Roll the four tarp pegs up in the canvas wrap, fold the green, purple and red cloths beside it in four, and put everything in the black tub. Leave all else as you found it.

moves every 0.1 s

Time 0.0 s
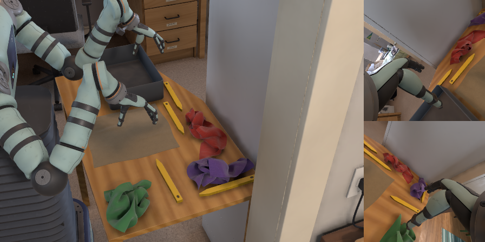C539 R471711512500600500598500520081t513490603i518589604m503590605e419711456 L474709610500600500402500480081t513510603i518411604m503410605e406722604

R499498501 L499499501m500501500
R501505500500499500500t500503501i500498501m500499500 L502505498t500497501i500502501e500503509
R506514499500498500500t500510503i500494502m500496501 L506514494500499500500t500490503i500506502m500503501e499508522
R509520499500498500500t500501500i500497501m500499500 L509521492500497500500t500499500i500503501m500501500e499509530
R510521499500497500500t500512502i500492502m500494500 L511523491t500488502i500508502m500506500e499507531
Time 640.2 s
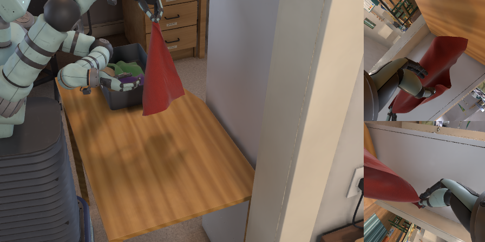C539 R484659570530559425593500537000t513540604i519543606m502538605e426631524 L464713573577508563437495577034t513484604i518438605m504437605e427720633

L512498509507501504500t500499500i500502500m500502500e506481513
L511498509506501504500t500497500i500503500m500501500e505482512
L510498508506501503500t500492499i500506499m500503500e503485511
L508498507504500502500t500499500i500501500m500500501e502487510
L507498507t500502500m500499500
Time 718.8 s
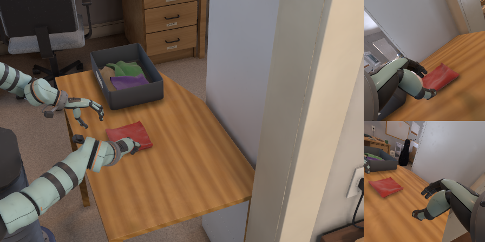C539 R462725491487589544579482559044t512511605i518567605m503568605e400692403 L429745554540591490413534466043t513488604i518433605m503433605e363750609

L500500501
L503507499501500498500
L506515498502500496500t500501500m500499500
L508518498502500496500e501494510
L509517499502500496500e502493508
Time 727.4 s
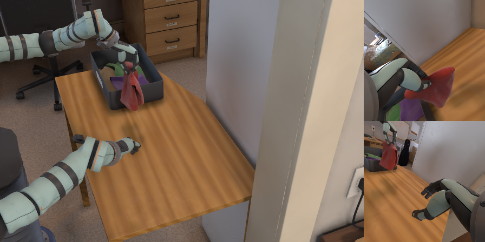C539 R462725491487589544579483559044t512511605i518567605m503568605e400692403 L459712583501598478406493465000t513466603i515454605m504454604e384706620

L492493526
L491496528500500502500
L490496530500500502500
L490496530
L489497530499500502500
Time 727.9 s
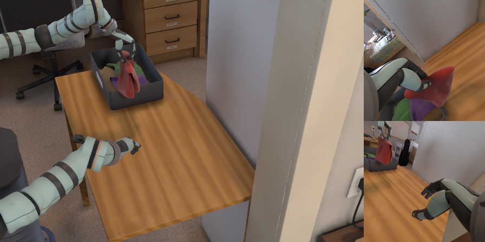C539 R462725491487589544579483559044t512511605i518567605m503568605e400692403 L454710598498597477407490466000t513466603i515454605m504454604e378705628

L489497530
L489497530500499502500
L489497528500499502500e490502509
L489498526499500502500
L490499523
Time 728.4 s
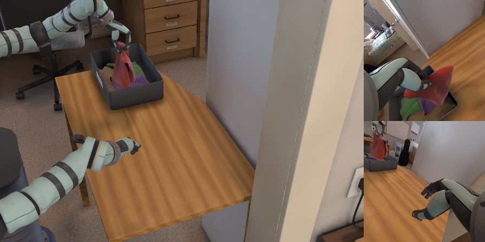C539 R462725491487589544579483559044t512511605i518567605m503568605e400692403 L449709613495597476407486465000t513466603i515454605m504454604e371705635

L491499521500500501500
L491500519
L491501519
L492502518
L492503516500500501500
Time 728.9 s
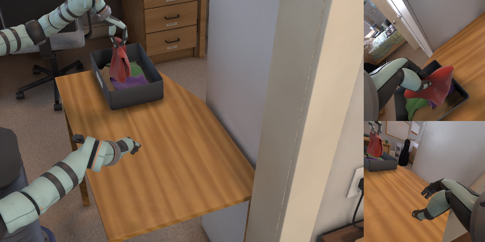C539 R462725491487589544579483559044t512511605i518567605m503568605e400692403 L445711624494597476407485465000t513466603i515454605m504454604e366706639

L493504513
L494504510
L495504508
L496504505499500501500
L497506503
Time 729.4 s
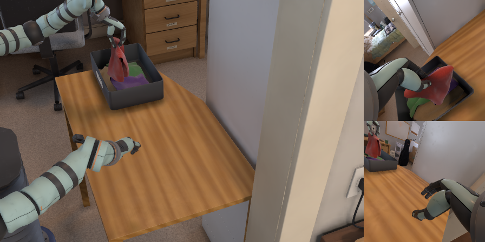C539 R462725491487589544579483559044t512511605i518567605m503568605e400692403 L443714628492596475408484465000t513466603i515454605m504454604e363707641

L497507503
L497507502e501509498
L498508502
L498509502500500501500
L498509501
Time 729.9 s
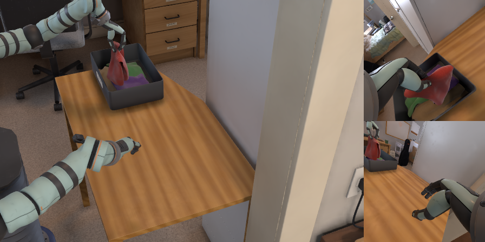C539 R462725491487589544579483559044t512511605i518567605m503568605e400692403 L442719629491596475408483466000t513466603i515454605m504454604e362711641

L498508501
hold
L499500500
hold
hold
hold
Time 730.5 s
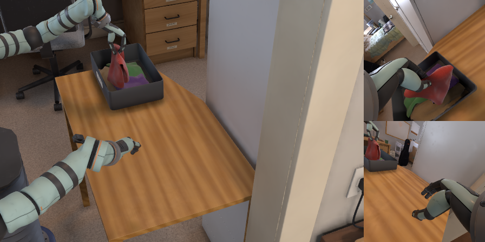C539 R462725491487589544579483559044t512511605i518567605m503568605e400692403 L442721629491596475408483466000t513466603i515454605m504454604e361713641

hold
hold
hold
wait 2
L504494502501500497500
L509491503502500495500
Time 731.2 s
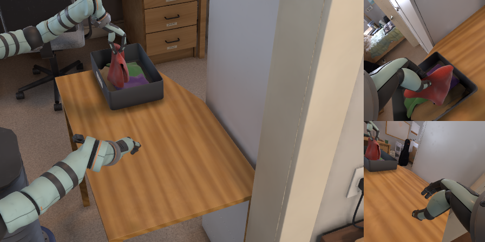C539 R462725491487589544579483559044t512511605i518567605m503568605e400692403 L443721630493597475407484465000t513466603i515454605m504454604e361713641

L511491504502500494500
L511492504502500494500
L512494504502500494500
L512496505502500494500
L513497505502500493500
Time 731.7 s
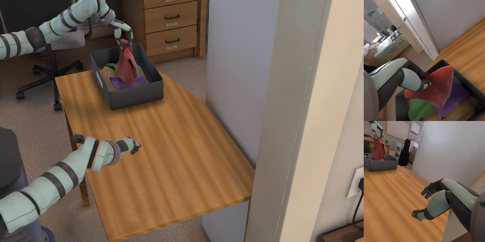C539 R462725491487589544579483559044t512511605i518567605m503568605e400692403 L451718632503598479406495465000t513466603i515454605m504454604e364713638

L514498505503500492500
L515498506503500492500
L516498506503500492500
L514499505503500492500
L511499505503500492500
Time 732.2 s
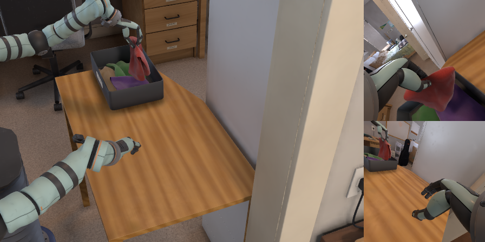C539 R462725491487589544579483559044t512511605i518567605m503568605e400692403 L460717635517597484407510466000t513466603i515454605m504454604e367715636

L508500504503500493500
R498498500 L506501503502499495500
L505503502501499496500
L505504502501500496500
L503505502501500496500
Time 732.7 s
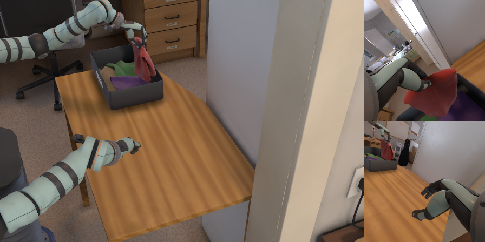C539 R462725491487589544579483559044t512511605i518567605m503568605e400692403 L465719637526596488408520466000t513466603i515453605m504454604e367718635

L501506501501500496500
L499507500501500496500
L498508500501500497500
L497508499501500498500
L496509499501500498500
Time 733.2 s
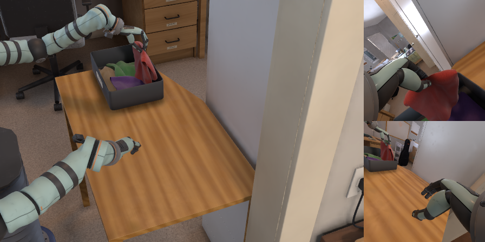C539 R462725491487589544579483559044t512511605i518567605m503568605e400692403 L465724637532594490410526466000t513466603i515453605m504454604e364722635

L494509498501500498500
L491509498501500498500
L490508497500500498500
L489508497500500498500
L489509497
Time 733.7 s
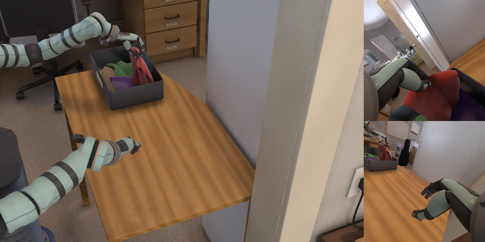C539 R462725491487589544579483559044t512511605i518567605m503568605e400692403 L461729636535593491411530466000t513466603i515453605m504454604e359728636

L490509497500501499500
L490508497
L490508497500500499500
L490508497
L490508497
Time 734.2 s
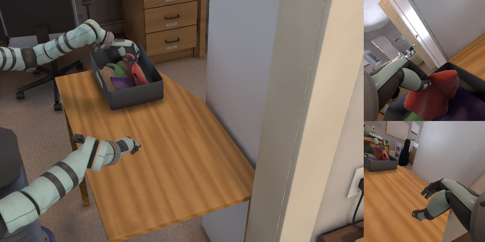C539 R462725491487589544579483559044t512511605i518567605m503568605e400692403 L457735634537593491411532467000t513466603i515453605m504454604e353733636

L491509497
L491510497500500501500e495509497
L491509497500500502500
L491509497499500503500
L491509497
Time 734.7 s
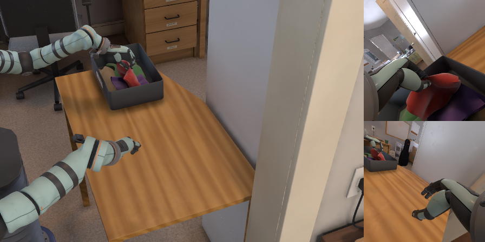C539 R462725491487589544579483559044t512511605i518567605m503568605e400692403 L452741633534594491410529467000t513466603i515453605m504454604e349737636

L492509498499500502500
L494505499
hold
hold
hold
hold
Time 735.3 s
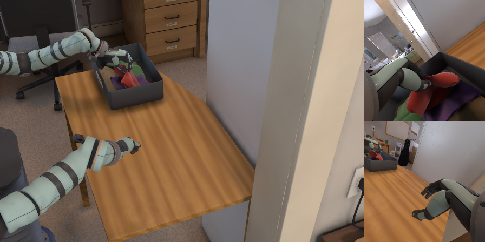C539 R462725491487589544579483559044t512511605i518567605m503568605e400692403 L450744632532594490410527466000t513466603i515453605m504454604e347739636

L506488502500500499500
L513477504501500498500
L515474504501500498500
L514475504501500498500
L512476504
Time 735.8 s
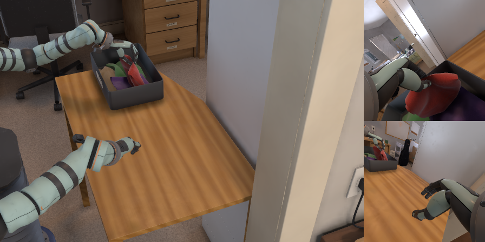C539 R462725491487589544579483559044t512511605i518567605m503568605e400692403 L456734634535593491411530467000t513466603i515453605m504454604e354733636

L510476504
L509477504500500499500
L509479504
L509482504
L510485503
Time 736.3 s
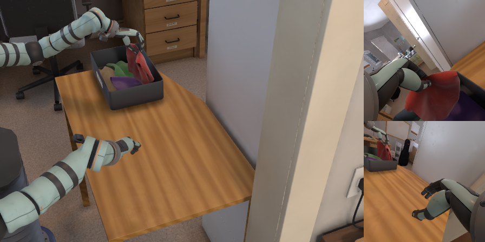C539 R462725491487589544579483559044t512511605i518567605m503568605e400692403 L462723636535593491411531467000t513466603i515453605m504454604e361725636

L511490504
L511493505501500498500
L512494505
L512495505501500498500
L510496505
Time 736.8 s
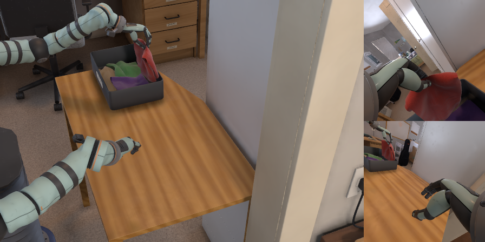C539 R462725491487589544579483559044t512511605i518567605m503568605e400692403 L470720638537593492411533467000t513466603i515453605m504454604e367721633

L508497504500499498500
L505499502500499498500
L503501501501500498500
L501503502501500498500
L501504502501500498500
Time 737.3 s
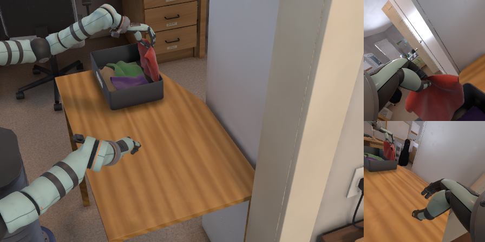C539 R462725491487589544579483559044t512511605i518567605m503568605e400692403 L473721640540591493412535467000t513466603i515453605m504454604e369721632

L500505501
L499506500500500498500
L498507499500500498500
L497507499501500498500
L495508499501500498500
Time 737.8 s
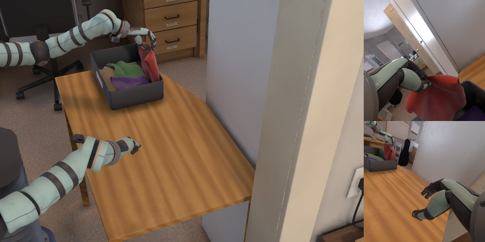C539 R462725491487589544579483559044t512511605i518567605m503568605e400692403 L474725640543590494414539468000t513466603i515453605m504454604e367724632

L494508498501500497500
L492508498
L490507497500500498500
L488508497500500498500
L487508496501500498500
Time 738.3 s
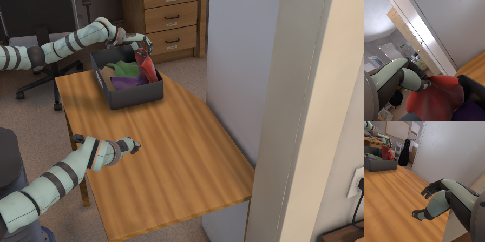C539 R462725491487589544579483559044t512511605i518567605m503568605e400692403 L470730638546589495415542468000t513466603i515453605m504454604e361730633

L487507496
L487507496
L488507497
L488508497
L488508496
